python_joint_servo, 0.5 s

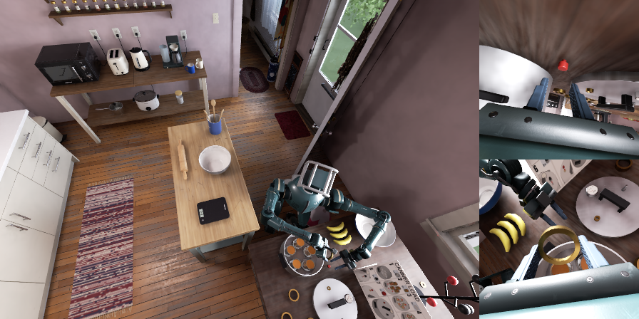R joints 118 14 -88 84 121 -63 -7, 443 118 231, 11 61 -79, 98 -18 0, 67. L joints 117 77 -117 115 -60 44 -30, 465 236 65, 39 -64 -67, 83 56 -5, 38. Torso joints 208. Base. Camera 744 -439 1565, -55 -6 -83, -18 98 4
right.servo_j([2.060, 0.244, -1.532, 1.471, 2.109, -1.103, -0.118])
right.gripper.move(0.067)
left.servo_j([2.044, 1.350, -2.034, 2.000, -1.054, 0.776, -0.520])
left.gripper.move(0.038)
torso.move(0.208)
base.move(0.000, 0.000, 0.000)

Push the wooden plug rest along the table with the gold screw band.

right.servo_j([2.061, 0.244, -1.531, 1.470, 2.110, -1.105, -0.119])
right.gripper.move(0.057)
left.servo_j([2.233, 1.030, -1.969, 1.577, -0.634, 1.397, -0.126])
torso.move(0.207)
